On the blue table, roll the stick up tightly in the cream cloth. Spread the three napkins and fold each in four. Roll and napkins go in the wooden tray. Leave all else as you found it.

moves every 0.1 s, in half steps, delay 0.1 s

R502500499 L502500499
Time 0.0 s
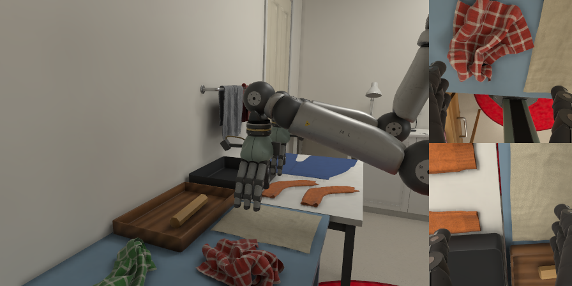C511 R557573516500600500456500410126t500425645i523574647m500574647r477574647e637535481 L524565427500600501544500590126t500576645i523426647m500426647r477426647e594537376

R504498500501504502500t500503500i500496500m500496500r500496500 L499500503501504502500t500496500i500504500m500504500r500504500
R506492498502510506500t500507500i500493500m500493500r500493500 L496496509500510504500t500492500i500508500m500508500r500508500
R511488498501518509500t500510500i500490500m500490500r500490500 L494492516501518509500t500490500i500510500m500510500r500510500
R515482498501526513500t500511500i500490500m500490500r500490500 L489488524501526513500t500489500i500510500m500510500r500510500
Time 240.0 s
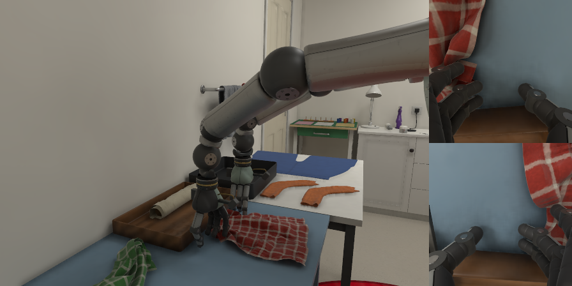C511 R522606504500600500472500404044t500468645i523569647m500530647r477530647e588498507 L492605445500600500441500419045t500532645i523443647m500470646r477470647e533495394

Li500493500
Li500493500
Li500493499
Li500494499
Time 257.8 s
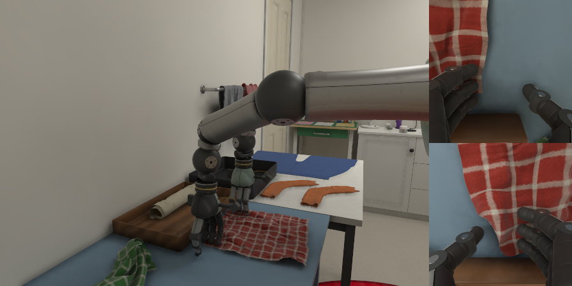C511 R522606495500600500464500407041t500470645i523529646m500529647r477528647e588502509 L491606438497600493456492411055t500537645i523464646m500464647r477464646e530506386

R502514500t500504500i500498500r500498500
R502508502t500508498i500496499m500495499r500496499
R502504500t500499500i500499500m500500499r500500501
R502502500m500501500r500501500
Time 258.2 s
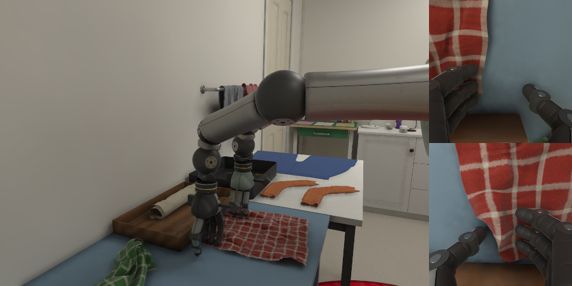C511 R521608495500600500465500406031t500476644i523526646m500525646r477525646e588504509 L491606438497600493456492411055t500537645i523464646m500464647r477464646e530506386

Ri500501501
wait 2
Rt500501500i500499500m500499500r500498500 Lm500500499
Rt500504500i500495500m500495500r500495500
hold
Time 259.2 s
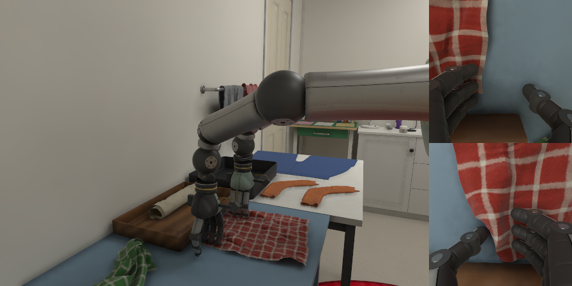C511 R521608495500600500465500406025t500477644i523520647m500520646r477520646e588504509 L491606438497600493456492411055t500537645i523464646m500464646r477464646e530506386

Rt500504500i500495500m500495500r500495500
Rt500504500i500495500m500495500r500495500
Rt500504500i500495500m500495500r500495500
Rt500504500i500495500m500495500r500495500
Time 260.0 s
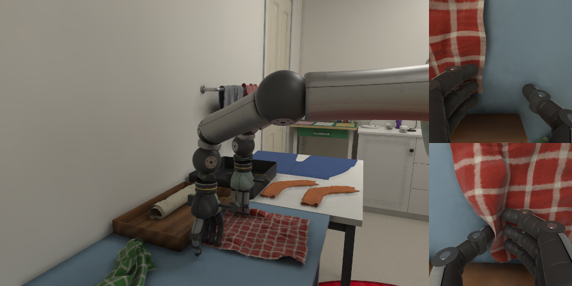C511 R521608495500600500465500406006t500485645i523510647m500509647r477509647e588504509 L491606438497600493456492411055t500537645i523464646m500464647r477464646e530506386

Rt500506500i500495500m500495500r500495500
Ri500494500m500495500r500495500 Lm500499499
Rt500506500i500494500m500494500r500495500
Rt500502499i500494499m500493499r500495500
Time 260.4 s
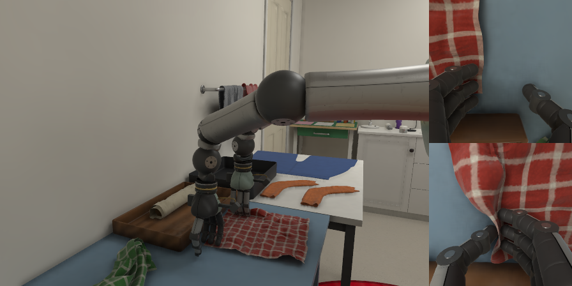C511 R521607495500600500465500406001t500488646i523505647m500507648r477504647e588503509 L491606438497600493456492411056t500537645i523464646m500464646r477464646e530506386

Rt500513494i500494497m500492496r500494497
Rt500524488i500489494m500485493r500489495 Lm500500501
Rt500531481i500486492m500481490r500486492
R504504501t500529483i500489494r500489494
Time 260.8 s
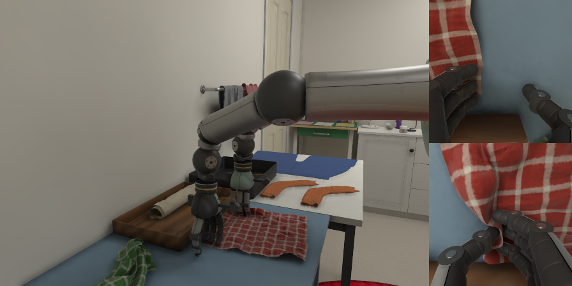C511 R521607495500600500465500406000t500492645i523495643m500509648r477494643e588503509 L491606438497600493456492411056t500537645i523464646m500463647r477464646e530506386

Rr500494496
Ri500497498 Lm500501500
Ri500499500 L502502500
hold
Lm500502499
hold
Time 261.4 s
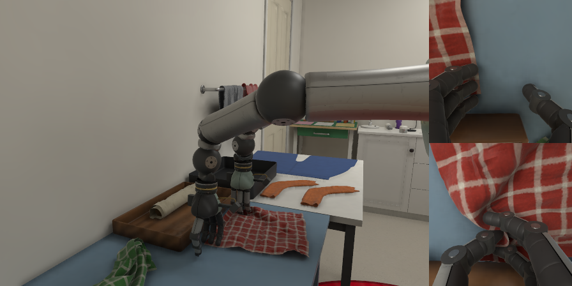C511 R521607495500600500465500406000t500495644i523489640m500512649r477492641e588503509 L491606438497600493456492411056t500537645i523464646m500463647r477464646e530506386

hold
Rt500523485r500498499
Lm500499500
Lm500499501
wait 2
Ri500507500r500506500
Ri500507501r500508501
Ri500508501
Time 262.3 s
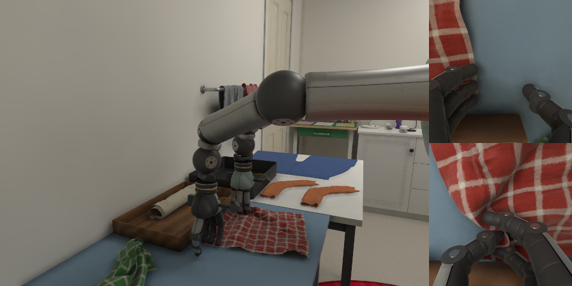C511 R521607495500600500465500406000t500496643i523491640m500512649r477492640e588503509 L491606438497600493456492411055t500537645i523464646m500464647r477464646e530506386

Ri500510503r500510503
Ri500510503r500510503
Ri500510503r500510503 Lm500499500
Ri500511502r500511502
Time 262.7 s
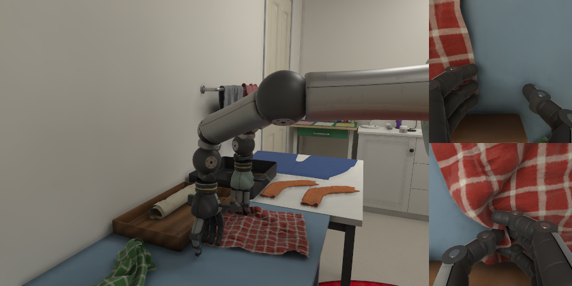C511 R521607495500600500465500406000t500496643i523502643m500512649r477503643e588503509 L491606438497600493456492411055t500537645i523464646m500464647r477464646e530506386

Ri500511502r500511502
Ri500511502r500511502
Ri500512502r500511502
Ri500512502r500511502
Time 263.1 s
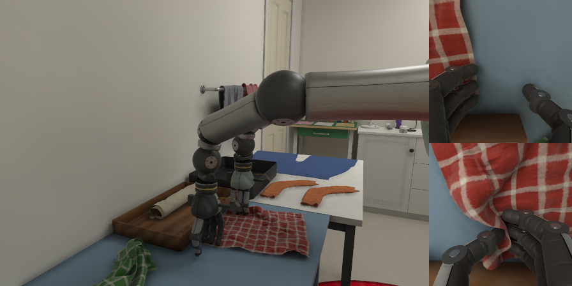C511 R521607495500600500465500406000t500497643i523514645m500512649r477515645e588503509 L491606438497600493456492411055t500537645i523464646m500464647r477464646e530506386

Ri500512501r500511501
Ri500510501r500510501
Rr500507500
R503500497
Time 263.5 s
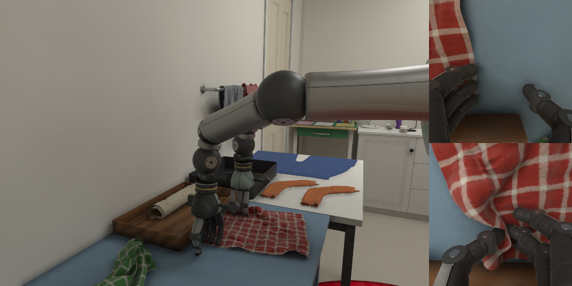C511 R521607495500600500465500406000t500497643i523527647m500512649r477527647e588503509 L491606438497600493456492411055t500537645i523464646m500464647r477464646e530506386

R503490497
R501478496506500499500
R501468494509500496500
R502462489511500496500
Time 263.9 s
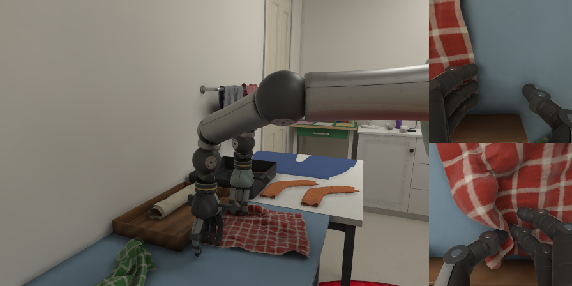C511 R521604494500600502465502406000t500501641i523529647m500514650r477529647e587500507 L491607438497600493456492411055t500537645i523464646m500464647r477464646e530506386

R502460489513500495500
R502468491513500495500
R501478494509500496500
R501490496505500497500
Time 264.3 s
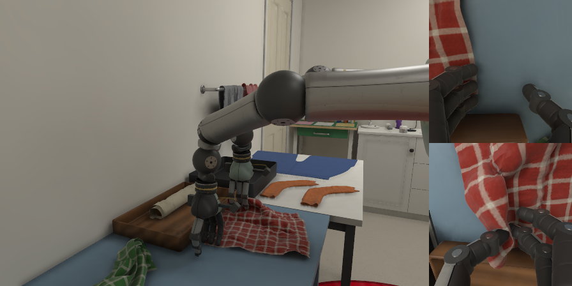C511 R521596492504599511466512407000t500503640i523529647m500514650r477529647e585496500 L491606438497600493456492411056t500537645i523464646m500464647r477464646e530506386

R502496500
hold
hold
hold
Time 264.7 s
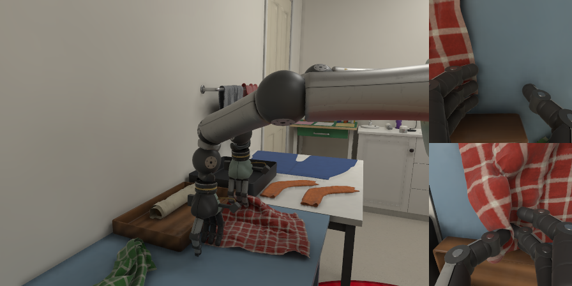C511 R521595492505599513466514407000t500503639i523529647m500515650r477529647e584496499 L491607438497600493456492411056t500537645i523464646m500464647r477464646e530506386

R506512501502500500500
R508522500 Lm500499499
R507526496502500500500
R507526494
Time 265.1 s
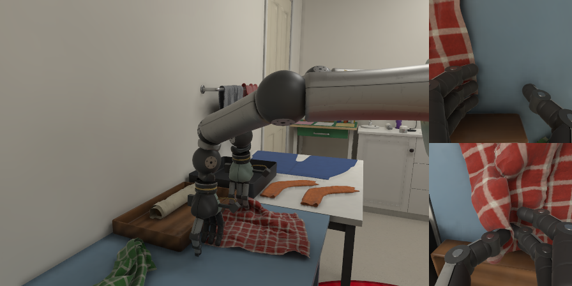C511 R521598492506599514466515407000t500503639i523529647m500515650r477529647e584499498 L491607438497600493456492411056t500537645i523464646m500463646r477464646e530506386

R507528492498500502500 Lm500500501
R506526491497500503500 Lm500501501
R506524491494500501500
R504520489493500504500
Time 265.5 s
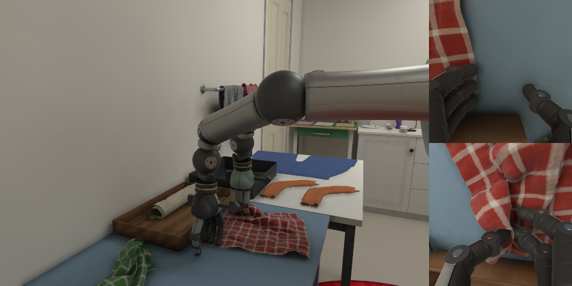C511 R522604490505599512466513407000t500504639i523529647m500515650r477529647e584502499 L491607438497600493456492411056t500537645i523464646m500464647r477464646e530506386

R502516491491500504500e502500512
R503514493491500504500e502502508
Re501504504 Le501500506
hold
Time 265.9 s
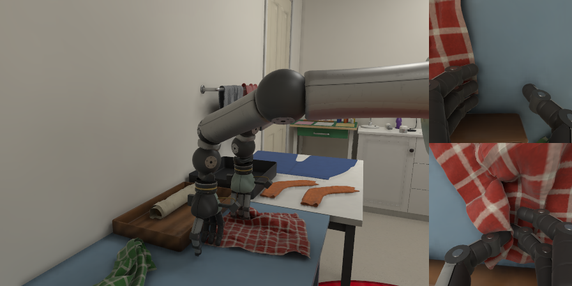C511 R522606488502600507465507406000t500504639i523529647m500515650r477529647e585502501 L491606438497600493456492411056t500537645i523464646m500464647r477464646e530506386

hold
Li500499500
R502502500
hold
Rt500504497
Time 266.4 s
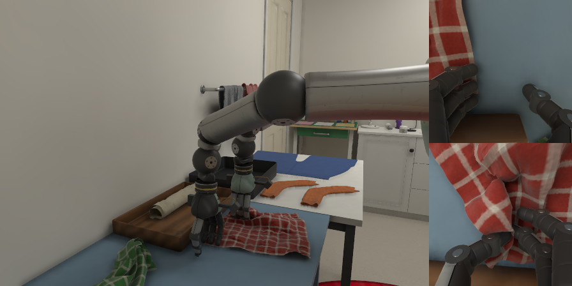C511 R522606488502600507465507406000t500504639i523529647m500515650r477529647e585502502 L491607438497600493456492411055t500537645i523464646m500464647r477464646e530506386

Rt500482505
hold
Rt500481505
Rt500480505
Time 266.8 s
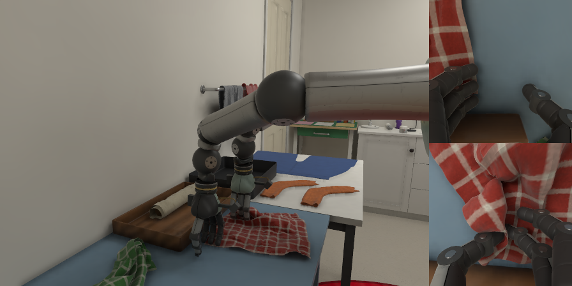C511 R522607488502600507465507406000t500490642i523529647m500505648r477529647e585502501 L491607438497600493456492411055t500537645i523464646m500464647r477464646e530506386

Rt500480503
Rt500482502
Rt500488500 Lm500499500
hold
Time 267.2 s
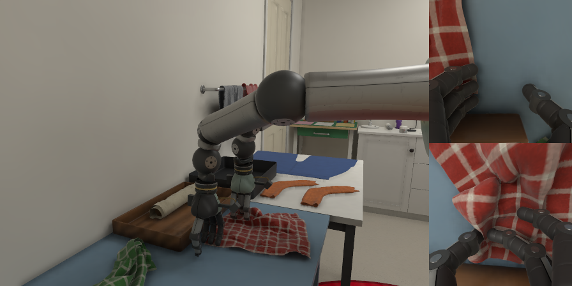C511 R522607488502600507465507406002t500469645i523529647m500489639r477529647e585502501 L491607438497600493456492411055t500537645i523464646m500464647r477464646e530506386

hold
hold
hold
R505500503t500505500i500498500m500510504r500498500
R505498505t500502500i500501500m500538508r500501500
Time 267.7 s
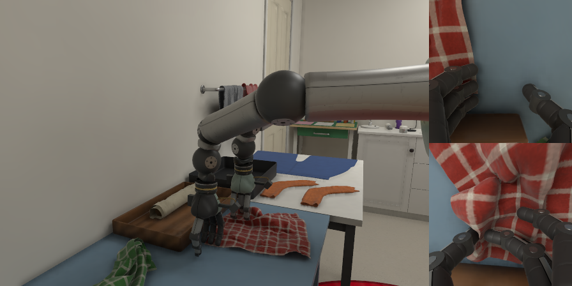C511 R522607488502600507465507406005t500466645i523529647m500489639r477529647e585502502 L491607438497600493456492411056t500537645i523464646m500464647r477464646e530506386

R505498505t500502500
R505496505r500501500
R508492509m500517501
R508488510
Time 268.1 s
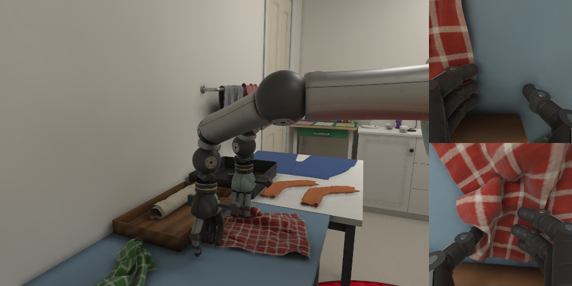C511 R523605490502600507465507406039t500468645i523530647m500525647r477530647e586501504 L491607438497600493456492411056t500537645i523464646m500464647r477464646e530506386

R507482513498502500500
R507476515496504501500
R508472517494506501500
R506468519493508504500
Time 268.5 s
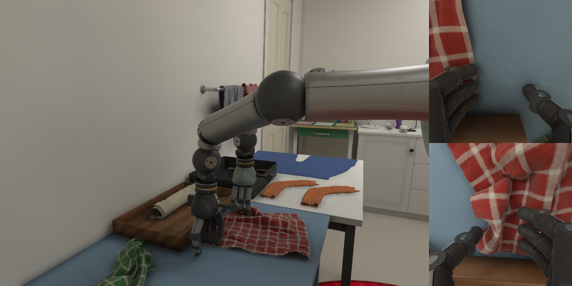C511 R524600493502600504463504407044t500468645i523530647m500530647r477530647e588498508 L491607438497600493456492411056t500537645i523464646m500464647r477464646e530506386

R506470519493506504500
R506476519494504501500
R504488511
R503498503500502500500
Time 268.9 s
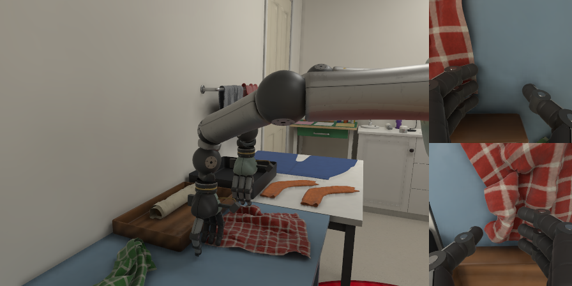C511 R524595496500600500460500409044t500468645i523530647m500530647r477530647e591495514 L491607438497600493456492411056t500537645i523464646m500464647r477464646e530506386

hold
hold
R495516497491488504500
R491532494481476508500
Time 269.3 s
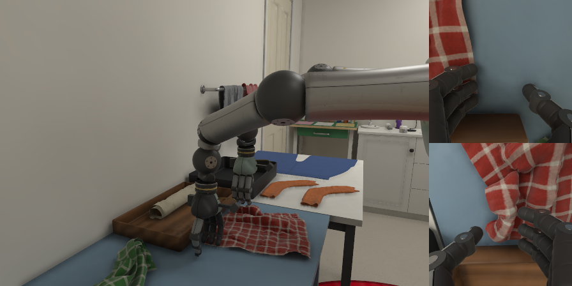C511 R524596496499600497462497407044t500468645i523530647m500530647r477530647e591496515 L491606438497600493456492411056t500537645i523464646m500464647r477464646e530506386

R493536495477472509500
R499530496479474507500
R502524498482478504500 Lm500501500
R504520499484482503500
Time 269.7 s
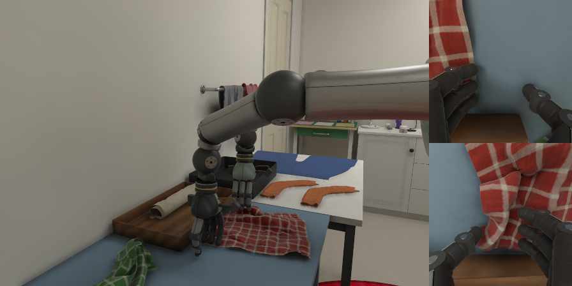C511 R522603495497598482481481404044t500468645i523530647m500530647r477530647e593501519 L491607438497600493456492411056t500537645i523464646m500464647r477464646e530506386

R502516502488488502500
R504514501494496501500
R502512500
R502510500
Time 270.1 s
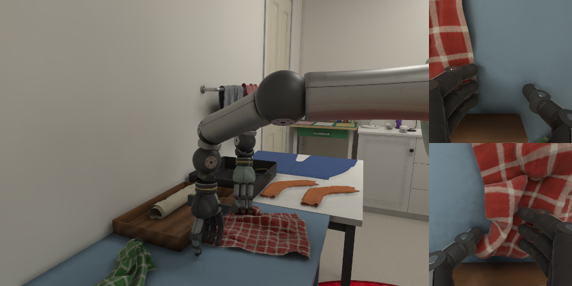C511 R522606495497597476486476404044t500468645i523530647m500530647r477530647e594504520 L491607438497600493456492411055t500537645i523464646m500464647r477464646e530506386

R500506502
R499504506
R494504511502500500500
R493504516
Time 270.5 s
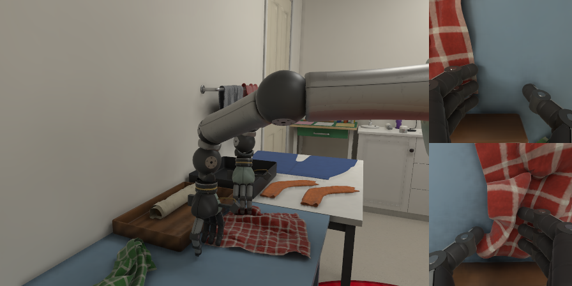C511 R521606496497597477486476404042t500470644i523530647m500530647r477530647e593504519 L491607438497600493456492411055t500537645i523464646m500464647r477464646e530506386

R495504515504500499500t500498501 Lm500499500
R495504515506500501500
R497504513t500497501
R499504513504500499500t500496501
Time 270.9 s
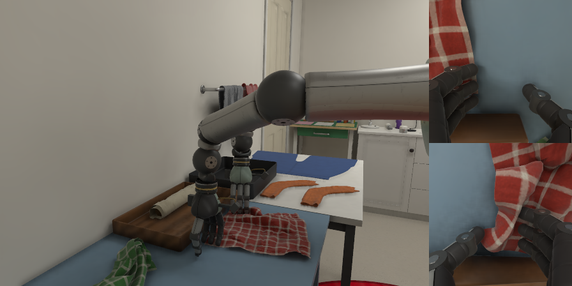C511 R520606499497598480486479403042t500470645i523530647m500530647r477530647e592504517 L491607438497600493456492411056t500537645i523464646m500464646r477464646e530506386

R502506510506500499500
R504506507t500496501
Rt500495501
hold
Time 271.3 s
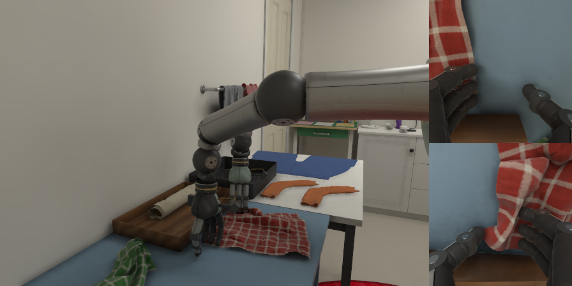C511 R519606501497598482486482403042t500470645i523530647m500530647r477530647e591504515 L491607438497600493456492411056t500537645i523464646m500464646r477464646e530506386

Rt500494501
hold
R502502502
R503494503498502500500t500493501
R504482501494502501500
R504470499490504502500t500499500
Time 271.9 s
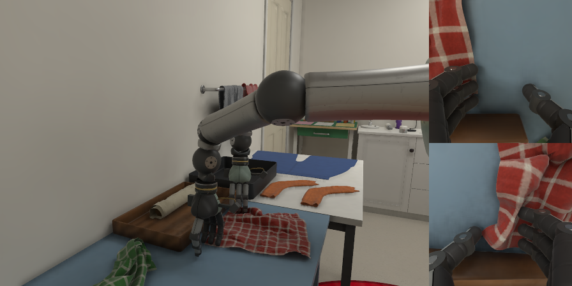C511 R519605501497598480486480403047t500465646i523530647m500530647r477530647e592503517 L491607438497600493456492411056t500537645i523464646m500464646r477464646e530506386

R501464496490506500500t500503500 Lm500500501
R497468484490508500500
R493476477492510502500
R492488471494510501500 Lm500500499
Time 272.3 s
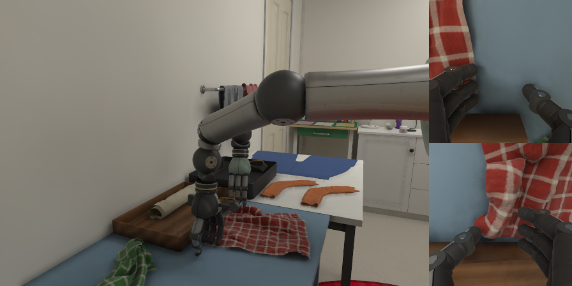C511 R518598498494596474480473406045t500467646i523530647m500530647r477530647e594501520 L491606438497600493456492411056t500537645i523464646m500464647r477464646e530506386

R489500470494508501500 Lm500500499
R492512479
R496522489
R499524496
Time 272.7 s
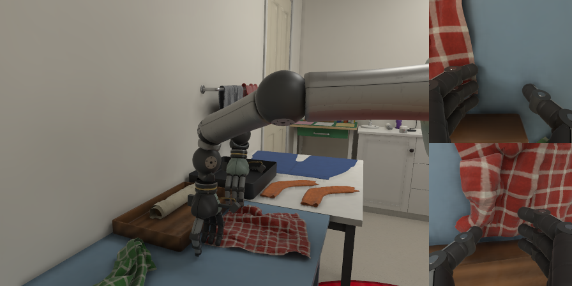C511 R516599494493596472477471407045t500467646i523530647m500530647r477530647e592504517 L491607438497600493456492411056t500537645i523464646m500464646r477464646e530506386

R502522500
R503520503
R505518505
R505516505
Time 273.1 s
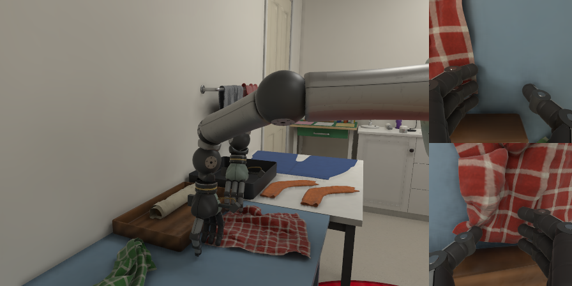C511 R516604494493596472477471407045t500467646i523530647m500530647r477530647e592506517 L491607438497600493456492411056t500537645i523464646m500464646r477464646e530506386

R505514505e497502495
R504510501
R504506501
R504506499
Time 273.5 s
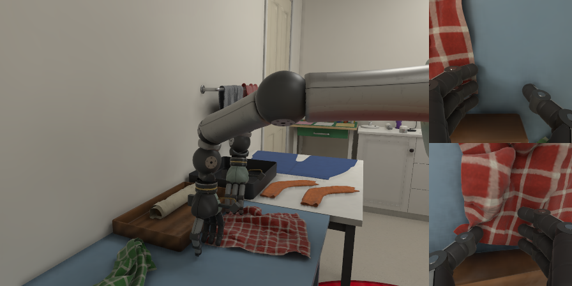C511 R516605495493596472477471407043t500469645i523530647m500530647r477530647e592506517 L491606438497600493456492411056t500537645i523464646m500464646r477464646e530507386

Rt500499500
hold
Rt500499500
hold
R504506501500502500500t500498500
R507506505502500500500
R508506509504500499500t500497500
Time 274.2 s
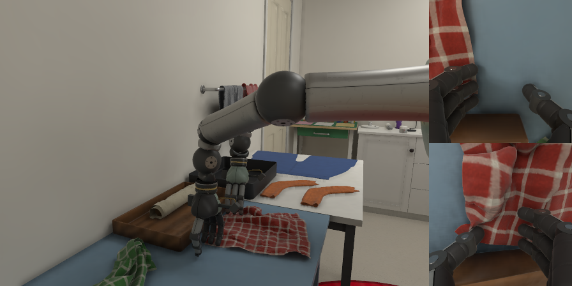C511 R516606496493596473477472407041t500471644i523530647m500530647r477530647e592506517 L491607438497600493456492411056t500537645i523464646m500464646r477464646e530507386

R508504511504500499500
R510504510504500499500t500495501
R510504510504500499500t500495501
R508504509504500499500
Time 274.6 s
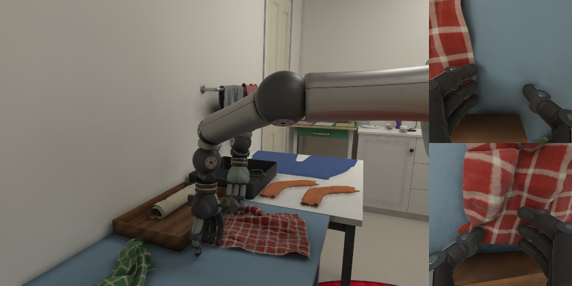C511 R517606498494597476477475406042t500470644i523530647m500530647r477530647e592506517 L491607438497600493456492411056t500537645i523464646m500464646r477464646e530507386

R508504507504500499500t500494502
hold
hold
Rt500495501
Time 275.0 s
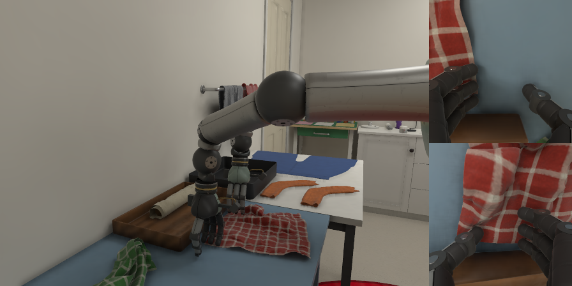C511 R518606498494597478477477406043t500469645i523530647m500530647r477530647e592505517 L491607438497600493456492411056t500537645i523464646m500464646r477464646e530507386

R505506503t500495501
L502498500t500498500i500502500m500501500r500502500
R504506501 L504482499t500495500i500505500m500505500r500505500
L508462500e498466498
L526448505504496499500t500495500i500505500r500505500e499452486
L548444512506494499500i500501500m500501500r500502500e500446480
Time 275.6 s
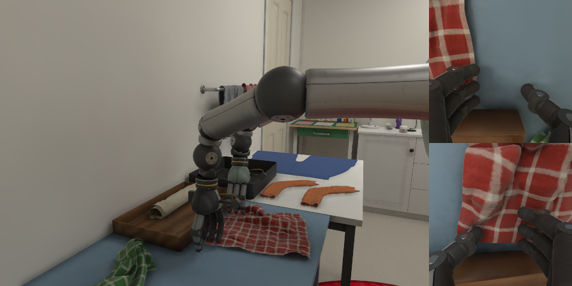C511 R518606499494597478476477406043t500469645i523530647m500530647r477530647e592505517 L492601438497600493456492410049t500534645i523468646m500468646r477468647e530500383

Rt500494501 L566458523505494497500t500489497i500505499m500505499r500505499e501456485
L576472533505494497500t500499500i500500501m500500501r500501500e501474496
L580484538505494497500i500501500m500501500e501488506
L582490540505494497500e505480513
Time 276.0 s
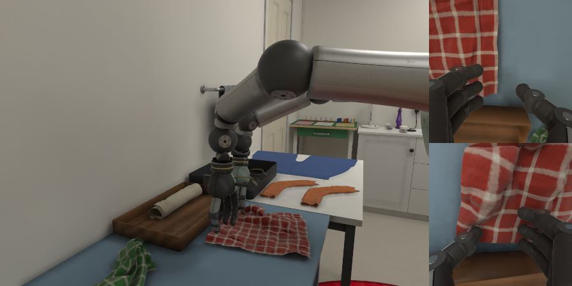C511 R518606499494597478476477405045t500468645i523530647m500530647r477530647e592505517 L507592443499600497460497408041t500528644i523470646m500470646r477471646e530494380

L580494540503494497500e507482521
L580496542502492498500e506494529
Rt500496500 L579500547500492498500
L580504549498492500500
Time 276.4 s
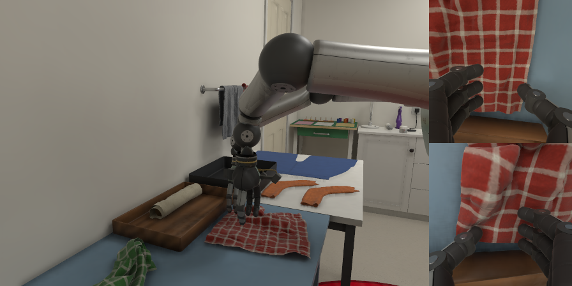C511 R518606499494597478476477405045t500467645i523530647m500530647r477530647e592505517 L524591453500600500466500406043t500531645i523470646m500470646r477471646e531492386

L578506549498492500500e519488561
Rt500497501 L576506549498492500500e524484566
L576506549498490500500e524500564
L575510547498490500500e523512561
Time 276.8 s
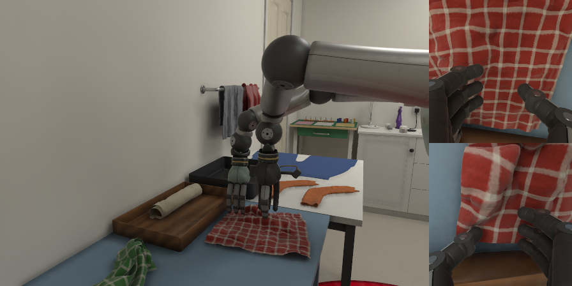C511 R518606499494597478476477405044t500468645i523530647m500530647r477530647e592505517 L541592463500600498472498404043t500531645i523470646m500470646r477471646e535491400

L570514542498492500500e527504560
L563518536496492501500e534494562
L550524526496492501500e526500548
L534532515e517514531
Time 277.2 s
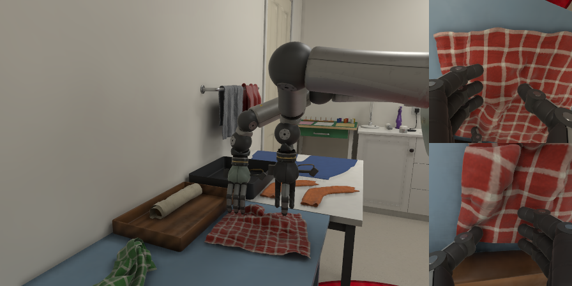C511 R518606499494597478476477405044t500468645i523530647m500530647r477530647e592505517 L556595472499600495478495403043t500531645i523470646m500470646r477471646e542492413

L520536506498498500500
L508532500
L504528499
L502522500
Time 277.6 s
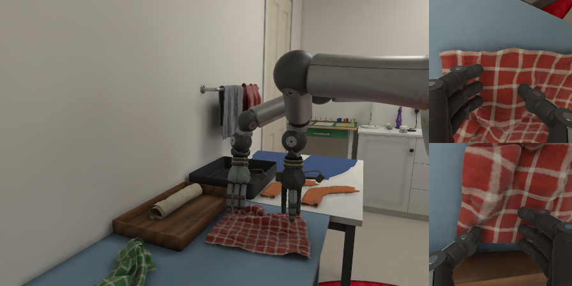C511 R518606499494597478476477405044t500468645i523530647m500530647r477530647e592505517 L559602474499600493480493402043t500531645i523470646m500470646r477471646e543496416

L502520498
L500516498
L500510498
L502506498
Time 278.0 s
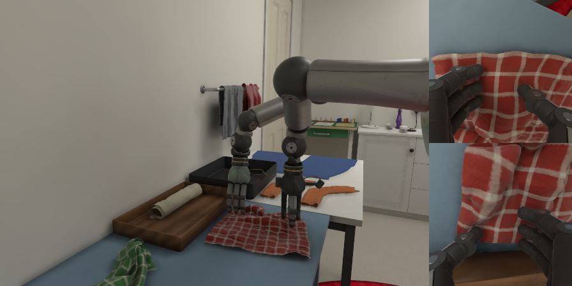C511 R518606499494597478476477405044t500468645i523530647m500530647r477530647e592505517 L559606474499600493480493402043t500531645i523470646m500470646r477471646e543498416

L503504497
L505502495500504500500
L509502492500506500500
L510502490500508500500
